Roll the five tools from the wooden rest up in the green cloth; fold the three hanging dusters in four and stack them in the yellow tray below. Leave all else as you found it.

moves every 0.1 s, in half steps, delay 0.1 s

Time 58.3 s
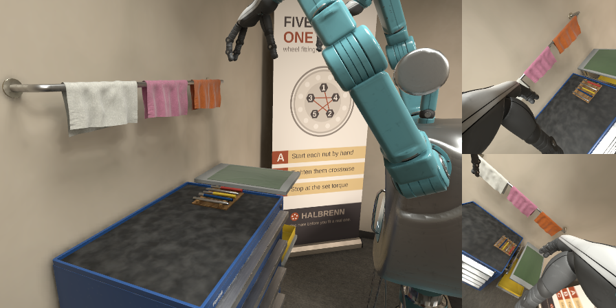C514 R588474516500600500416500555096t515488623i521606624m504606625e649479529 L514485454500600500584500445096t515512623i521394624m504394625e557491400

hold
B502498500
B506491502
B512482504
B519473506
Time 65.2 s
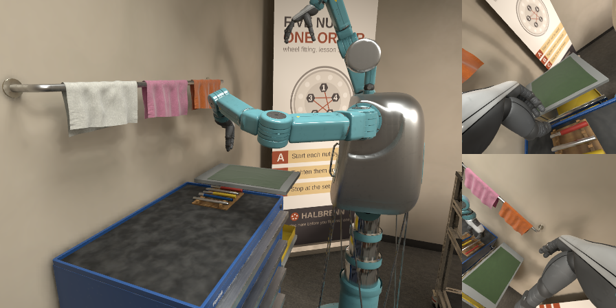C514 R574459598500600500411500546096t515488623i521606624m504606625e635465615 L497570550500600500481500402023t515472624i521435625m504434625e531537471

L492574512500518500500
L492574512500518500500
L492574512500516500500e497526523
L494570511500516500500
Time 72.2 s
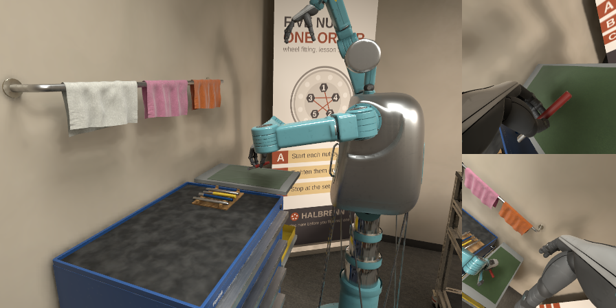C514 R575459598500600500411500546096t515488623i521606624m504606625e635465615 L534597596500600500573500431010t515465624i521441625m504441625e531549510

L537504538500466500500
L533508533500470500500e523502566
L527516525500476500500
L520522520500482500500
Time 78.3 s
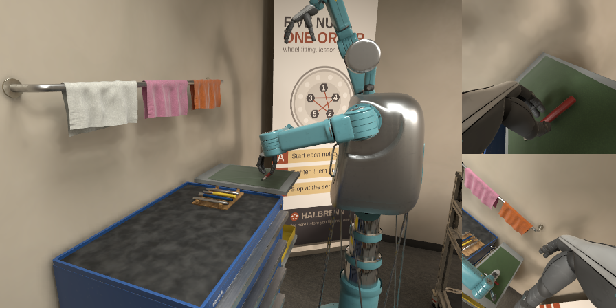C514 R575459598500600500411500546096t515488623i521606624m504606625e635465615 L544608606499600501591501458021t515471625i521436625m504436625e539557527

L497460497500502500500
L491462491500506500500
L486466484500512500500
L479476477500518500500
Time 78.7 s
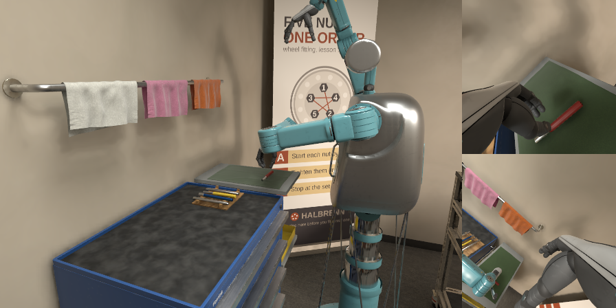C514 R575459598500600500411500546096t515488623i521606624m504606625e635465615 L542600604499600501589501454021t515471625i521436625m504436625e536553524

L472482471500524500500e474480448
L466488463500530500500e472480434
L461496456500534500500
L456500452499536498500
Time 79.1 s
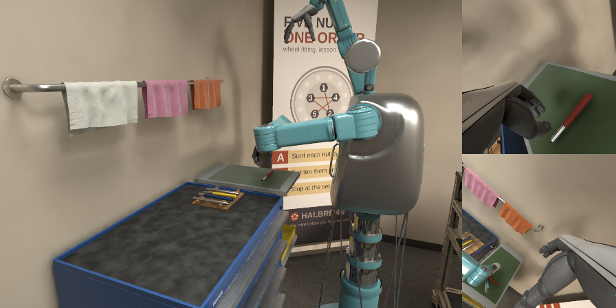C514 R575459598500600500411500546096t515488623i521606624m504606625e635465615 L535597597499600501577501437021t515471625i521436625m504436625e531550511

L455500450499536498500
L455500450500538500500
L456500452500538500500
L454500451500538500500
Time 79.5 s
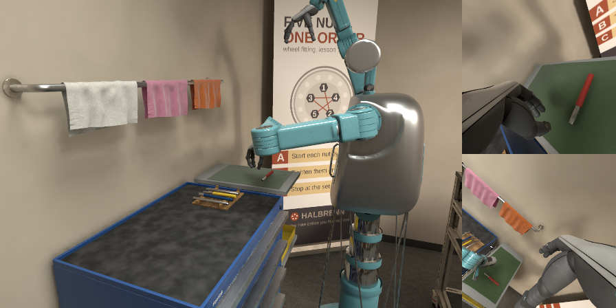C514 R575459598500600500411500546096t515488623i521606624m504606625e635465615 L526597586500600501557501418021t515471625i521436625m504436625e528548493

L454500451500536500500
L454500451499538498500e504482441
L454500451499538498500
L454500451500538500500
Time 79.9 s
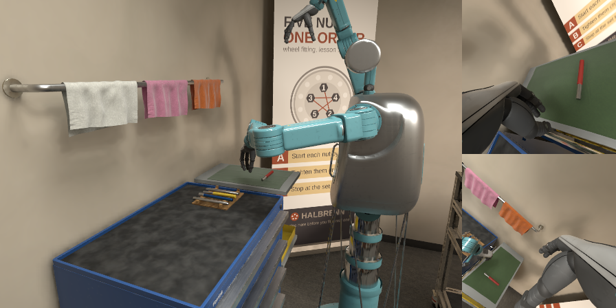C514 R575459598500600500411500546096t515488623i521606624m504606625e635465615 L516597576500600500532500405021t515471625i521436625m504436625e529545480

L456500452500538500500
L456500452500538500500
L456500452500538500500
L455500450498538501500
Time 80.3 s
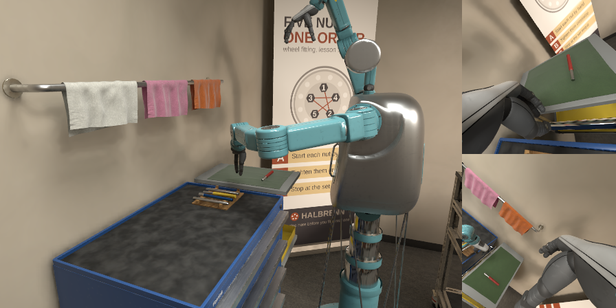C514 R575459598500600500411500546096t515488623i521606624m504606625e635465615 L507597565500600501506501400021t515471625i521436625m504436625e531546474

L455502450498538501500
L454502453500538500500
L457502454500538500500
L461506458498534501500
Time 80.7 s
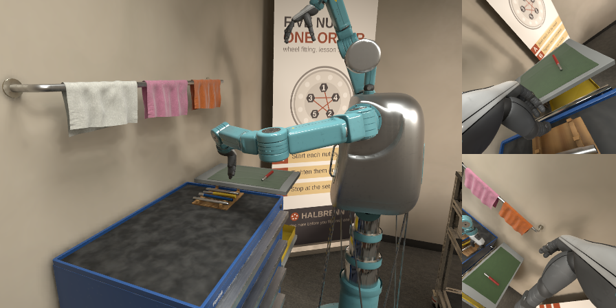C514 R575459598500600500411500546096t515488623i521606624m504606625e635465615 L497597555501600501478501402021t515471625i521436625m504436625e531548475

L466512463498530501500
L473518470498524501500
L479520477501518502500
L486522484500512500500
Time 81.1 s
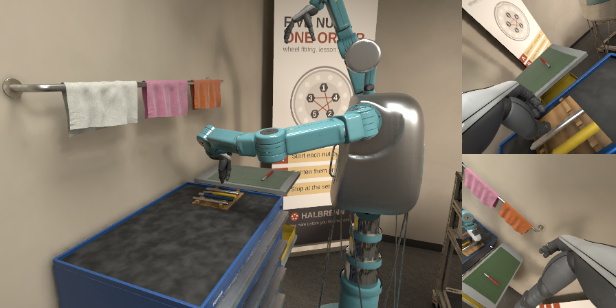C514 R575459598500600500411500546096t515488623i521606624m504606625e635465615 L491601548500600501461501408021t515471625i521436625m504436625e530549479

L494522492498506501500
L497518497
L497512499
L500508500e498496501
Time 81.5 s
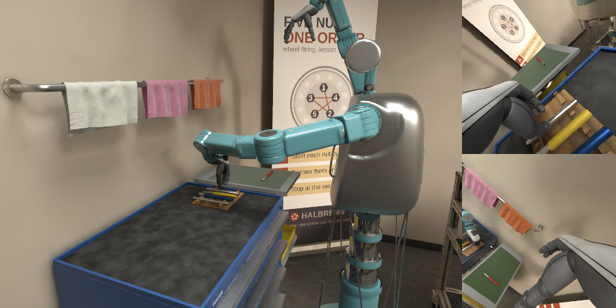C514 R575459598500600500411500546096t515488623i521606624m504606625e635465615 L490604547500600500458500409021t515471625i521436625m504436625e530551481

hold
hold
hold
L500502500
L500506500
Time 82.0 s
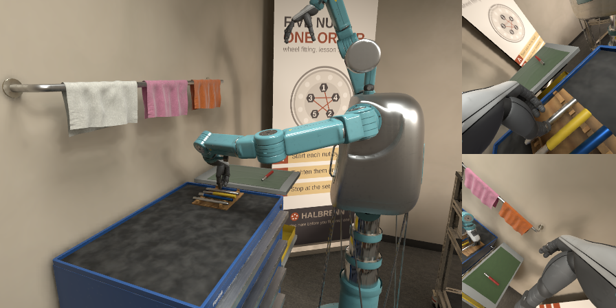C514 R575459598500600500411500546096t515488623i521606624m504606625e635465615 L490605547500600500458500409021t515471625i521436625m504436625e530550481

L500514500
L500518500
L500520500
L500520500
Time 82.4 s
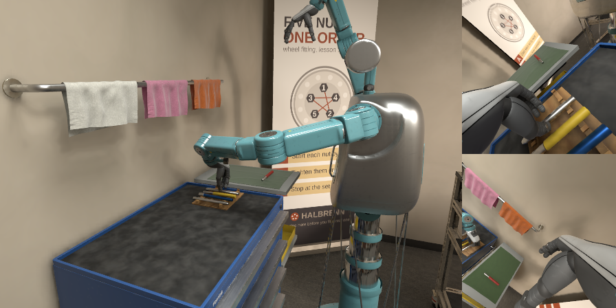C514 R575459598500600500411500546096t515488623i521606624m504606625e635465615 L490608547500600500458500409021t515471625i521436625m504436625e530552481

L500516500
L498510501
L500506500
hold
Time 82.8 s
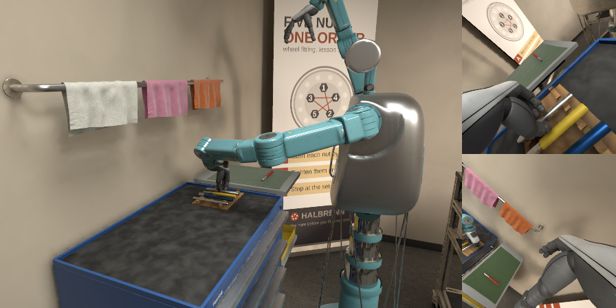C514 R575459598500600500411500546096t515488623i521606624m504606625e635465615 L490611547500600500458500409021t515471625i521436625m504436625e530553482

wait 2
Lt500494500i500505500m500505500
hold
Li500505500m500505500
Lt500501500i500505500m500505500
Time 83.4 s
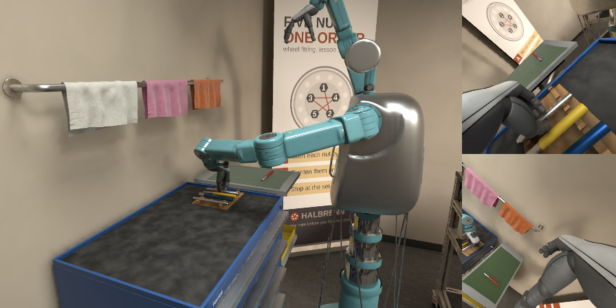C514 R575459598500600500411500546096t515488623i521606624m504606625e635465615 L490611547500600500459500409013t515467625i521439625m504439626e530553482

Lt500498499i500501499m500501499
Lt501491497i500504498m500502498
Lt502482495i499507497m500503498
Lt502480493i499510496m500505498
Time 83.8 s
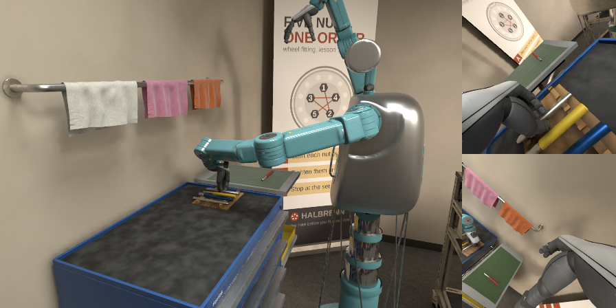C514 R575459598500600500411500546096t515488623i521606624m504606625e635465615 L490611547500600500458500409011t515466624i521441625m504441625e530553482

Lm500506498
Lt501483494i499512496
hold
hold
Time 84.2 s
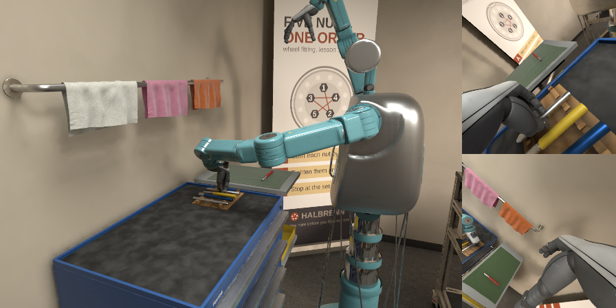C514 R575459598500600500411500546096t515488623i521606624m504606625e635465615 L490611547500600500458500409009t515464624i520441625m504441625e530553482

L498494501
L498490501
L500482500
L500474500
L501466502
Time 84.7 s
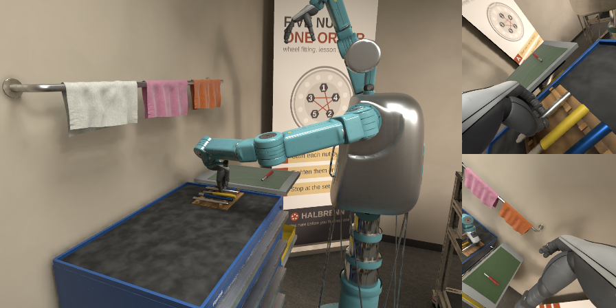C514 R574459598500600500411500546096t515488623i521606624m504606625e635465615 L490609547500600500458500409009t515464624i520441625m504441625e530552481

L502462504500498500500
L509462509502492499500
L514464516502488499500
L520472524500482500500
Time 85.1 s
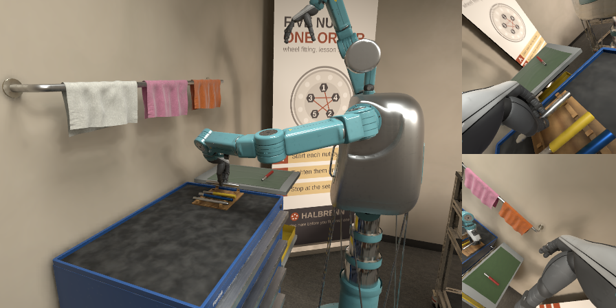C514 R574459598500600500411500546096t515488623i521606624m504606625e635465615 L491601549500600500462500408009t515464624i520441625m504441625e530549479

L523478531500478500500e500484485
L529488540500472500500
L533492544502468499500
L537498549502466499500
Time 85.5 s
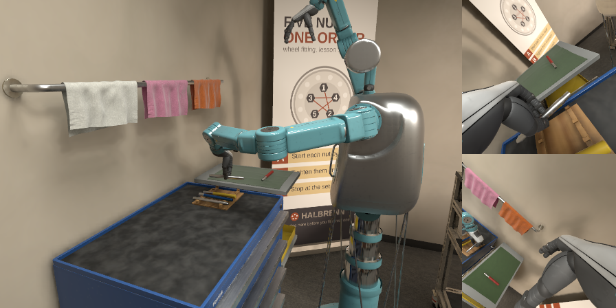C514 R575459598500600500411500546096t515488623i521606624m504606625e635465615 L496597556500600500479500402009t515464624i520441625m504441625e530547476

L537498549500464500500
L538498551500462500500
L538498551502462499500
L538498551502464499500e494488520
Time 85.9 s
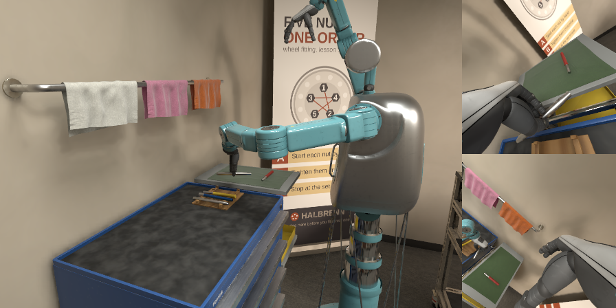C514 R575459598500600500411500546096t515488623i521606624m504606625e635465615 L504597566500600500506500400009t515464624i520441625m504441625e530545476

L538498551502464499500e493486527
L538498551502464499500
L540500550499462498500
L537498549499462498500
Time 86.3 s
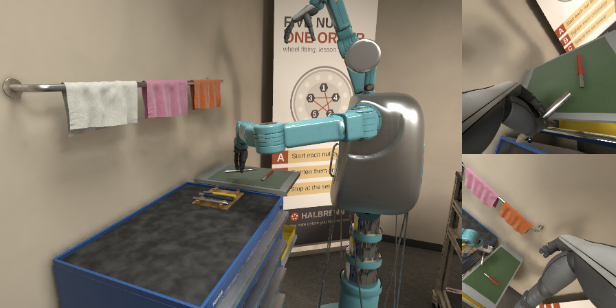C514 R575459598500600500411500546096t515488623i521606624m504606625e635465615 L512597577500600500531500405009t515464624i520441625m504441625e528543483

L537498549500462500500
L538500551500462500500
L538500551500464500500
L538498551500464500500t501484494m501507497
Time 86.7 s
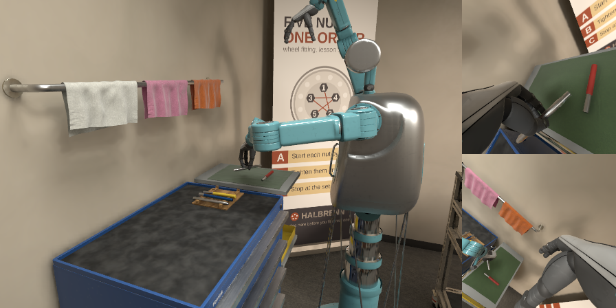C514 R575459598500600500411500546096t515488623i521606624m504606625e635465615 L521597588500600500556500417009t515464624i520441625m504441625e528545496

L538498551500464500500e507500574
L538498551502462499500e511500578
L537498549501464502500
L536502545501466502500
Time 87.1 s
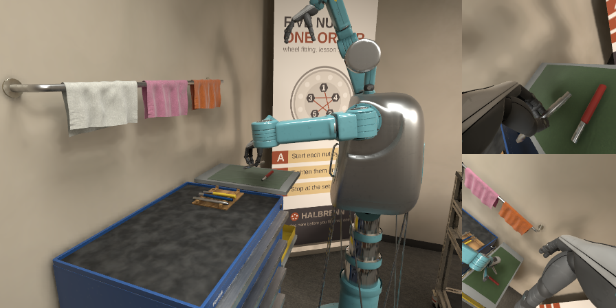C514 R575459598500600500411500546096t515488623i521606624m504606625e635465615 L529597598501600501576500435009t515465624i520441625m505441625e530545512

L532506542500470500500
L527512536500474500500
L521518528500480500500
L515526519500486500500
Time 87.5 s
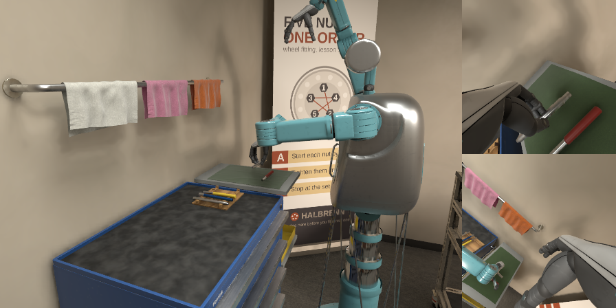C514 R575459598500600500411500546096t515488623i521606624m504606625e635465615 L535599607500600501588500452009t515465624i520441625m505441625e535548525

L510532513500490500500
L505534506
L503534503e506514504
L500532500e503510503
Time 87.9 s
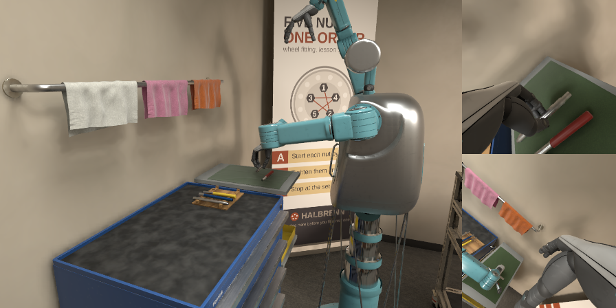C514 R575459598500600500411500546096t515488623i521606624m504606625e635465615 L537606609500600500591500458009t515465624i520441625m505441625e538552528

L500528500
L500524500
L500518500
L500512500
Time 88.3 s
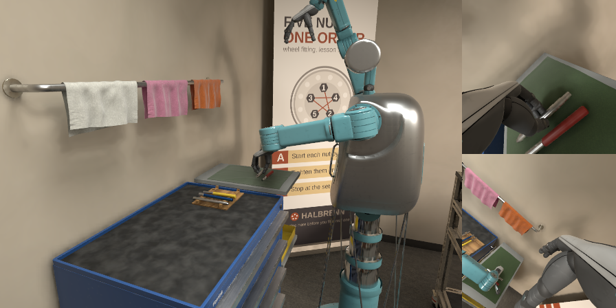C514 R574459598500600500411500546096t515488623i521606624m504606625e635465615 L537612609500600500591500458009t515465624i520441625m505441625e539554528

L500508500
L500506500
L500504500
hold
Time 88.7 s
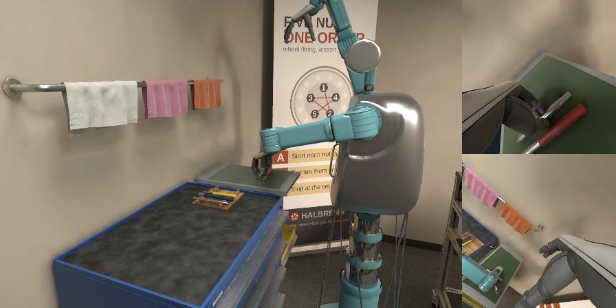C514 R575459598500600500411500546096t515488623i521606624m504606625e635465615 L537613609500600500591500458009t515465624i520441625m505441625e539555528

hold
hold
L500502500
L500504500t500488496i500509497m500505498
Lt500496499i500503499m500502499
